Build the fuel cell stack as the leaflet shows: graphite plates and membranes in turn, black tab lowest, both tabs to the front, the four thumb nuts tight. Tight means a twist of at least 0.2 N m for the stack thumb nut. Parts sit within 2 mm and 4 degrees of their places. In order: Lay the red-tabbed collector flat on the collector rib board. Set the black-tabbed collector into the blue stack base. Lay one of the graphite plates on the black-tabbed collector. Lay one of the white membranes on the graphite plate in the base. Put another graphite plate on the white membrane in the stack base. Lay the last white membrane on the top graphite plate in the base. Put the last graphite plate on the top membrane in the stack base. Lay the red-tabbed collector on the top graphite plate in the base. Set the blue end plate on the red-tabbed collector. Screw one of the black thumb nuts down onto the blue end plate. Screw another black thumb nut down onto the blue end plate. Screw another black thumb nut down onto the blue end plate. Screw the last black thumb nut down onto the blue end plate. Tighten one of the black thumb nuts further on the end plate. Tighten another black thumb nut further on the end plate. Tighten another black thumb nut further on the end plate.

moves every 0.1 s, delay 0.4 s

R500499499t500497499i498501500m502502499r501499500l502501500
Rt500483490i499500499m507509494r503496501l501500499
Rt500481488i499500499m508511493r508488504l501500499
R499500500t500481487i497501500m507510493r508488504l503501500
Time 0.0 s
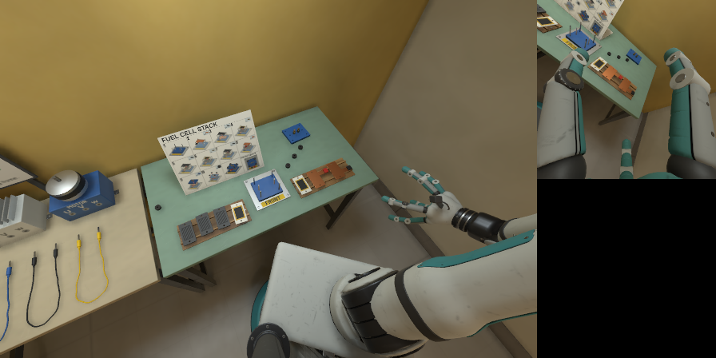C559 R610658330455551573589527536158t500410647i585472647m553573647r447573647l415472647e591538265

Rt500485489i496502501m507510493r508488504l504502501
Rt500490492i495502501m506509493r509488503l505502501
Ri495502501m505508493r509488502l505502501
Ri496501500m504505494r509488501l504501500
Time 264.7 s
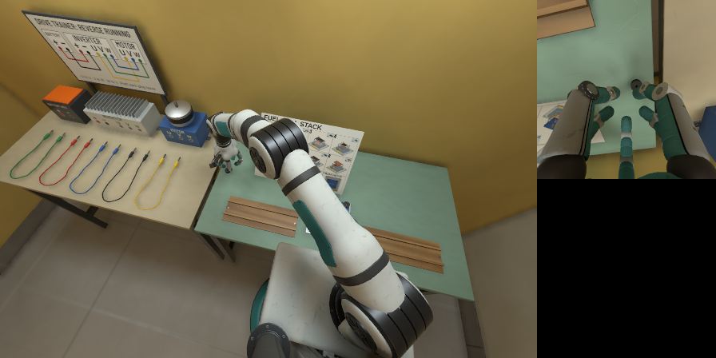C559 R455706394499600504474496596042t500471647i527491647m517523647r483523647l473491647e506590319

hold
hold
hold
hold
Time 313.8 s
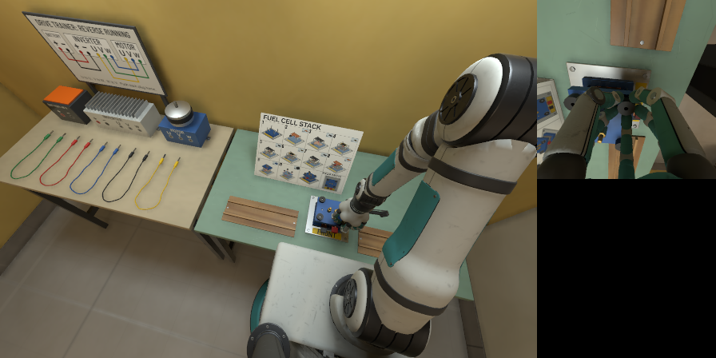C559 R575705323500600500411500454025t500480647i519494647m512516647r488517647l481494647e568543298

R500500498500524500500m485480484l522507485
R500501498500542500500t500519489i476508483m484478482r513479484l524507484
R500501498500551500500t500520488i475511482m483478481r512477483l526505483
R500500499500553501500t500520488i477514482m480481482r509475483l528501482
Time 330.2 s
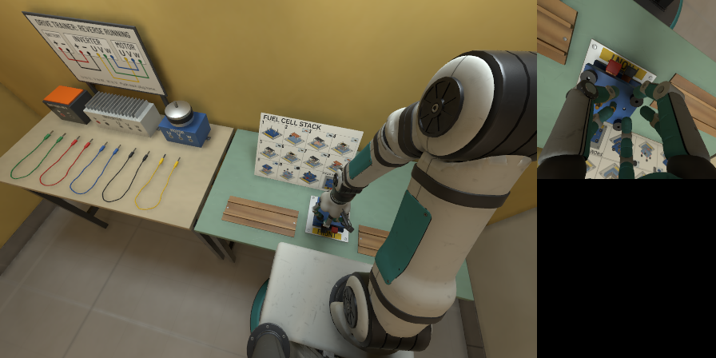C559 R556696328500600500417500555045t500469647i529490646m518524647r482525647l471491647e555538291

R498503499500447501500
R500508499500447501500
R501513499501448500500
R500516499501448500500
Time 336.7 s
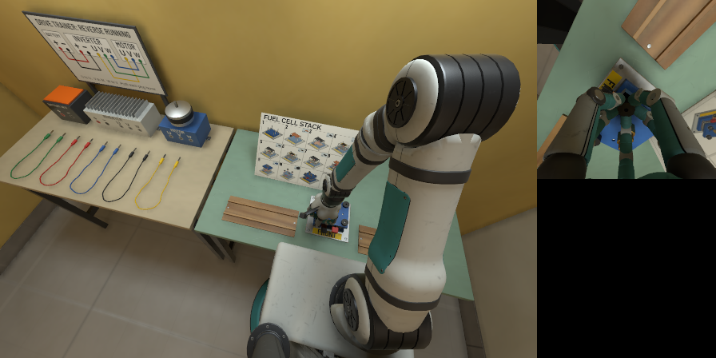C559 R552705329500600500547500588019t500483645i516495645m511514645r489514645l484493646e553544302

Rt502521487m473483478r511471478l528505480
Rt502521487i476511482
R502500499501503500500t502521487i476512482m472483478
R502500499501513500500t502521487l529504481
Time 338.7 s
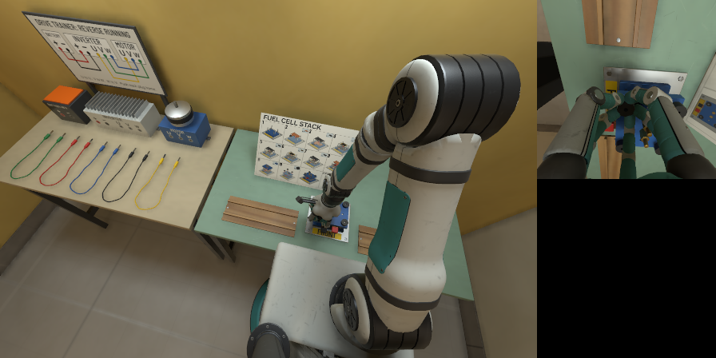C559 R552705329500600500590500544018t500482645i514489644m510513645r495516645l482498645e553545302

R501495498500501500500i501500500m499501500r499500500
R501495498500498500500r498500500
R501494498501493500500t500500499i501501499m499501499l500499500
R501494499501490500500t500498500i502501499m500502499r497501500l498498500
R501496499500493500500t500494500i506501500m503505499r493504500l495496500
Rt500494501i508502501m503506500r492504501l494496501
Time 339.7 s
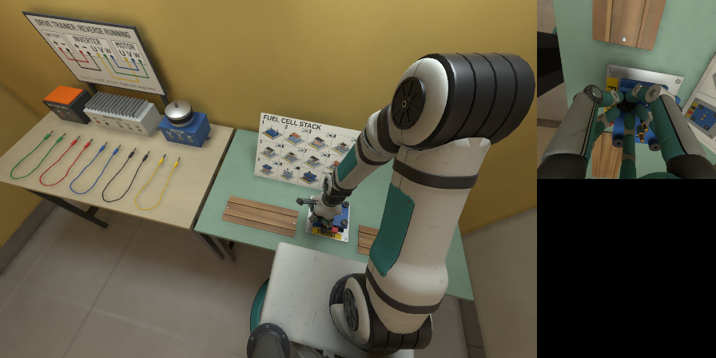C559 R552703329500600500585500553027t500477646i518488645m513516645r492519645l479496645e552543300

R501508499500501500500i493503500m496494500r504493500
R500506499t500505500i495502500m497496500r503495500l505501500
R500502499500501500500t500505500i495502500m497496500r503495500l505502500
R501501498500503500500t500505500i501500500m497496500r502497500l505502500
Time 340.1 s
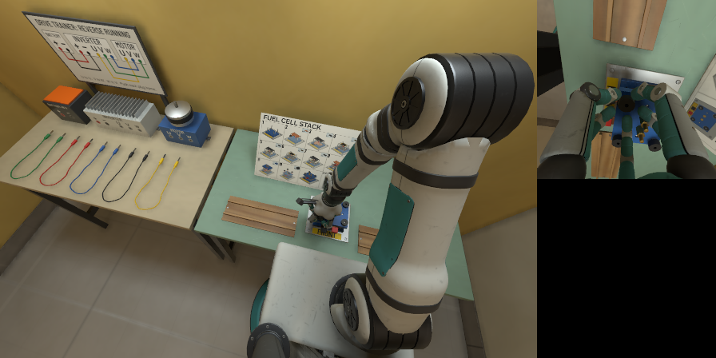C559 R552703329500600500585500553037t500474647i525491646m516521646r485522646l475493647e553543300

R501501498500507500500t500507496i489504494m493491494r507490494l510503494
R501502499500523500500t500514492i479507487m488484488r512482487l519506488
R501502499500536500500t500513492i479507487r511483487
R501501499501528500500t500515491i477509485m486484486r512481486l521504487
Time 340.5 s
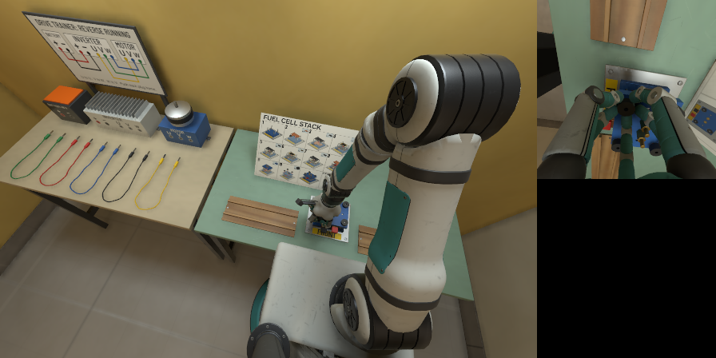C559 R552705329500600500585500552026t500479647i520493647m512517646r488516647l480493647e552544302

Rt500518488i473512481m480482482r512476482l526501483
R501500500500503500500t500519487i472514479m477482480r510474481l527499482
R501500500i472515479m476482480l527497482
Ri473515480
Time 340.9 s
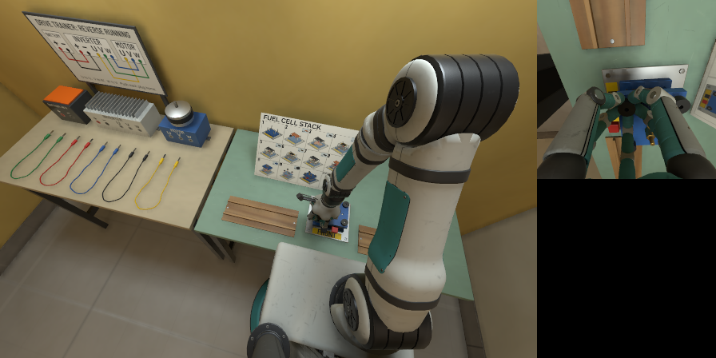C559 R552706329500600500597500525020t500482646i518492646m513512645r493515645l483498645e552545302

R501500500500503500500i474516480m476483481r509474481l528496482
R501500500500513500500m475484481r509473481l528495482
R501500500500521500500i474517480r508473481l528493482
R501500500500517500500
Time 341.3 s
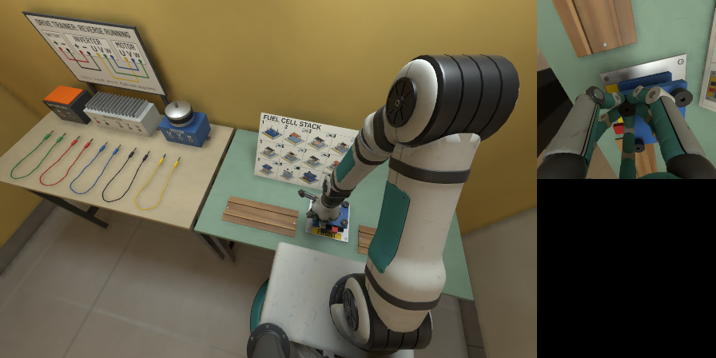C559 R552706329500600500599500515019t500482645i517491645m514511645r494515645l483499645e552545302

Rt501520488i475520480m472486481r505472482l529491482
Rt501520488m470487481
Rt501520488i476521480m470487480r504470481l526500482
Rt501515491i479514485m477487485r506476485l520503487
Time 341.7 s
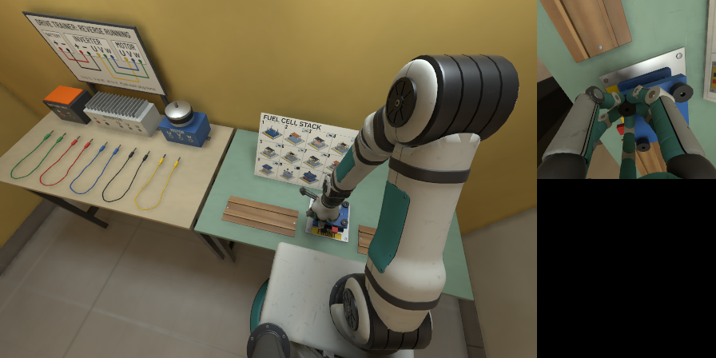C559 R552706329500600500600500501020t500482645i516490645m516510645r496516644l483499645e552545303

R502498500t500505497i493506496m493496496r502492496l507501496
R502497500t500499500i501500500m501500500r500501500l501500500
R502496500m500501500l500499500
Ri501501500m500501500r499500500
R501496499t500500499i501501500m500502500l501499499
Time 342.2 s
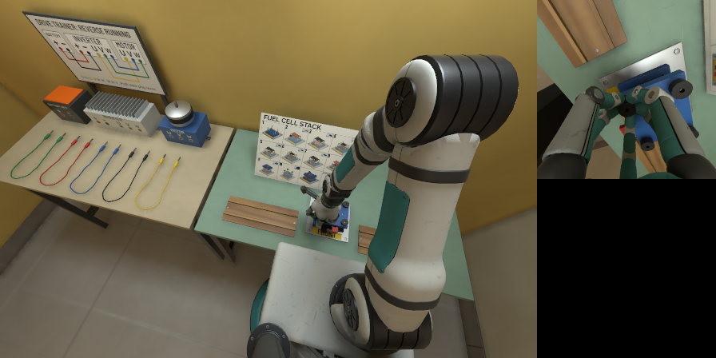C559 R552706329500600500600500496020t500482645i516490645m516510645r496516645l485492645e553545302

R501494499t500498499i503500500m501504500r498502500l499499499
R501488499t500493500i508499500m503510501r492507500l493498499
R501484499500499500500t500490501i509500501m503514501r489507501l488498500
R501482498500493500500t500493501i508501501m501511501r490505501l490499501
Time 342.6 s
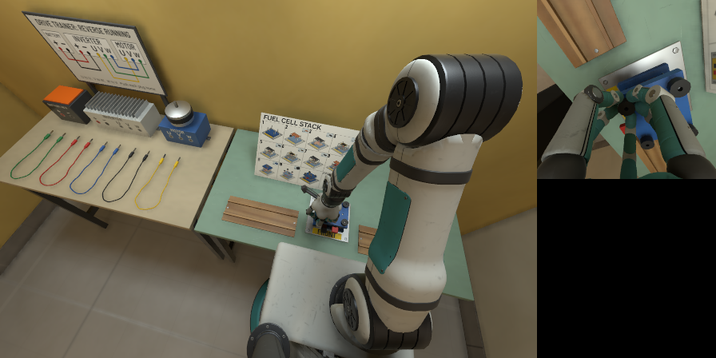C559 R552705329500600500600500495024t500479646i518489645m517509645r496518645l482492646e553544302

R501483499500484500500t500497501m499506501r494502501l494500501
R501488500500469500500l498501501
R503493500500456500500
R507497502500450500500i501500500r499500500
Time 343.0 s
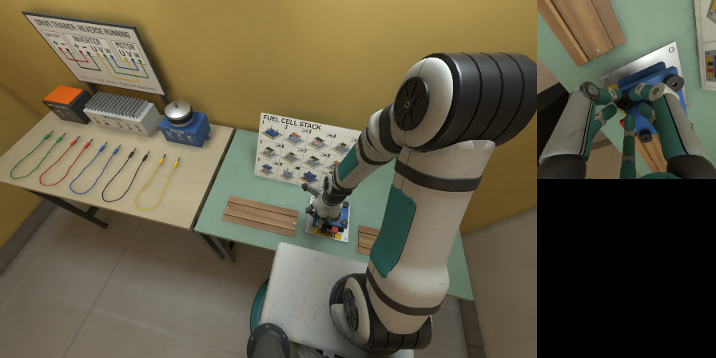C559 R552702329500600500600500494033t500474645i522489645m519516645r491522645l479490645e552541297

R512499504500450500500
R516499506500452500500
R519499507500453500500
R520500508500453500500
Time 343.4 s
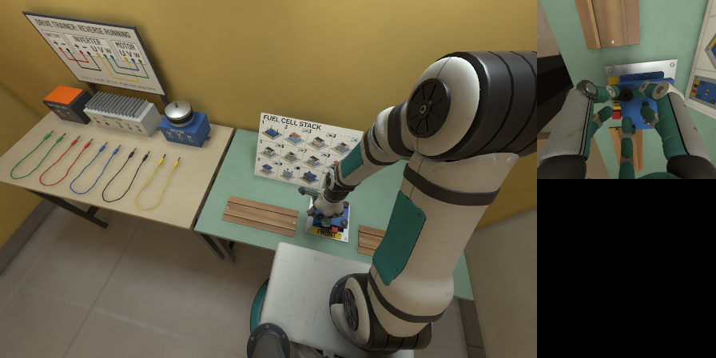C559 R552696329500600500593500537045t500469647i528490646m518524646r483525646l471490646e553538292

R520500508500453500500
R520499508500453500500
R520499508500453500500
R520499508501453500500
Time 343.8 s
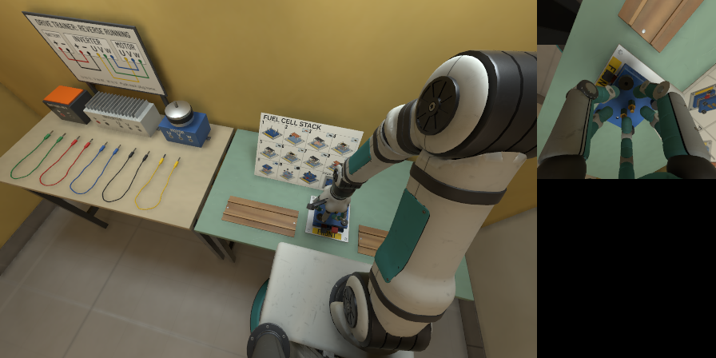C559 R559696332500600500545500589045t500469647i529490646m518524646r483525646l471491646e556539293

R520499508501453499500
R520499508501453499500
R519499507500453500500
R518499507500452500500
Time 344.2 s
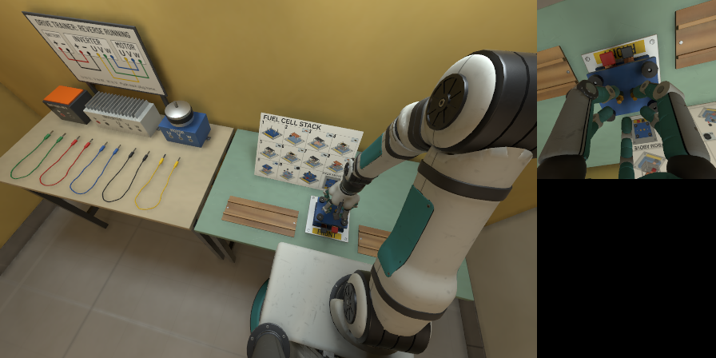C559 R567696336499600500477500597045t500469647i529490646m518524646r483525646l471491646e560540295

R515500505500451499500
R510501503501450499500
R506504501501448500500
R503509500500447500500
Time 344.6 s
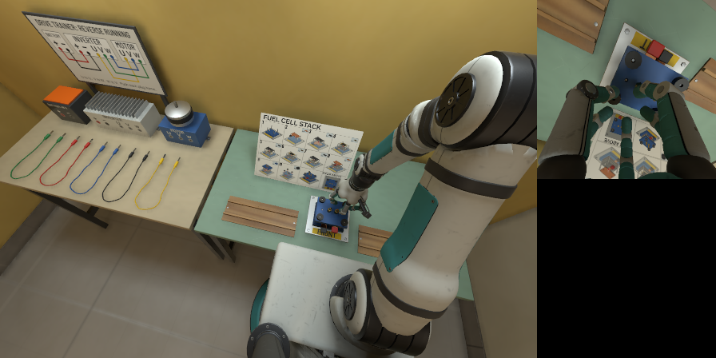C559 R575696340499600500420499560045t500469647i529490646m518524646r483525646l471491646e565541296

R501514500500447500500
R500516500501446500500
R500514498501453500500
R501509498500473500500
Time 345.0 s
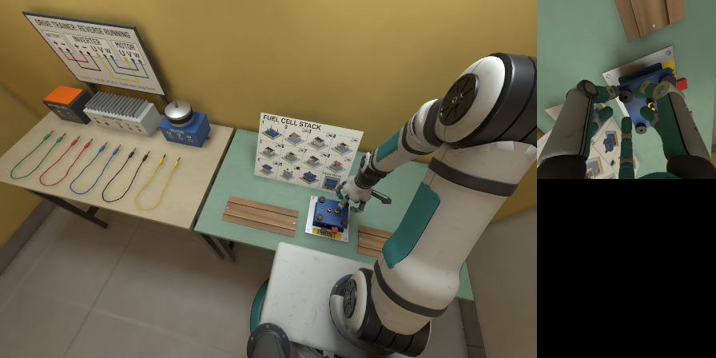C559 R580697342500600500401500489045t500469647i529490646m518524646r483525646l471491646e567543298

R501504498500491500500
hold
R500500499
hold
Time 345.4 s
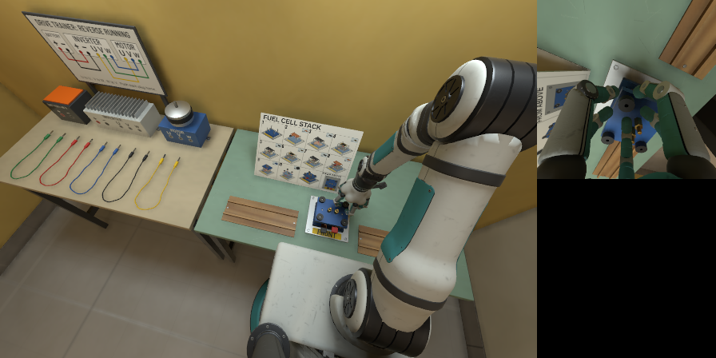C559 R580703342499600500436500423045t500469647i529490646m518524646r483525646l471491646e569547303

hold
Rt500503500i498501500m498499500r501499500l502501500
R501500499t500506500i495502500m496496500r503496500l505502500
Rt500509500i492503500m494493500r505493500l508503500
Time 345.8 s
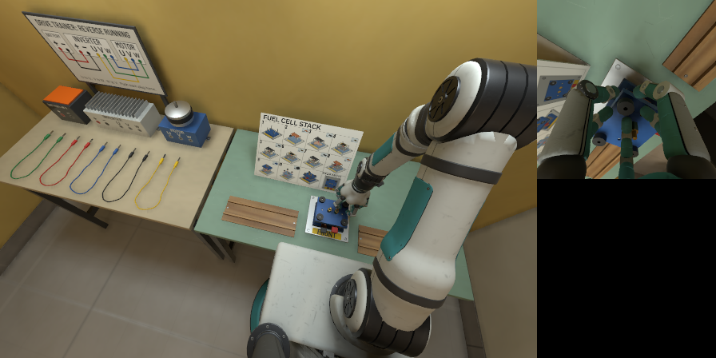C559 R580704342499600500442500419045t500469647i529490646m518524646r483525646l471491646e569548304

R501500499500501500500t500510500i490504500m494491500r506491500l510503500
R500499499t500505500i495502500m497496500r504494500l505501500
Rt500505500i495502500m497495500r503496500l505501500
Rt500504498i495501498m497496498r503496498l505502498
R501499499501501500500t500510495i487504493m492489493r507489493l513505493
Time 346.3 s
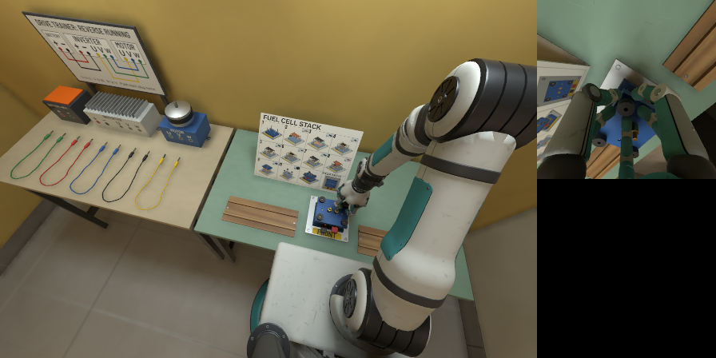C559 R580705342499600500442500419036t500475647i525492647m515521647r485521646l475492647e569548304

R501500498500503500500t500515491i482506488m488483487r512483488l520507488
R501500499500508500500t500513493i485505491m489486490r510486490l517505490
R500500499500525500500i487505492
R500501499500543500500m489486490r509485490l517505490
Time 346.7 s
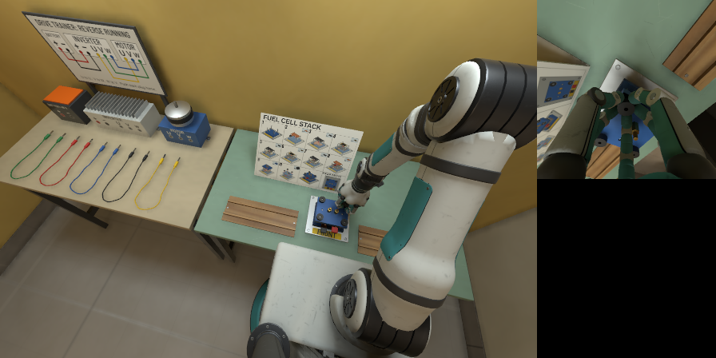C559 R580705342500600500441500419023t500481647i517494646m512516647r489516647l481494647e569548304

R501501499500552500500t500514492i485506491m488485489r509483489l518505489
R501501499500554500500t500516491i482507489m487483487r511481487l521506487
R501501499500554500500t500518489i480508486m485480484r512479484l524506484
R501500499500554500500t500519488i478508485m484479483r513477483l525507483
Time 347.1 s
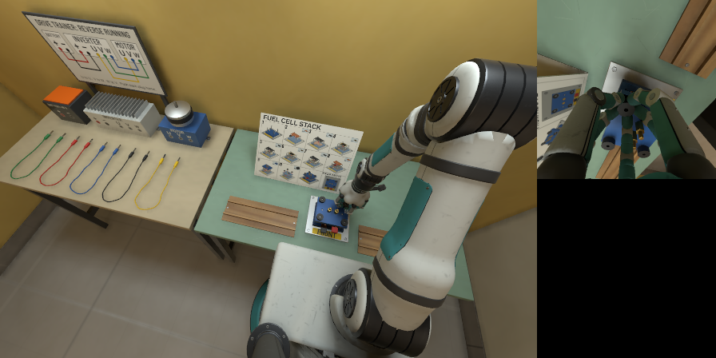C559 R580705342500600500422500438021t500482646i516494645m511515646r490516646l482495646e569548304

R501500499500554500500
R501500499500554500500t500519488m483478482r513476483l526507483
R501500499500554500500t500520488i477509484m483478481r513475482l526506482
R502500499500554500500
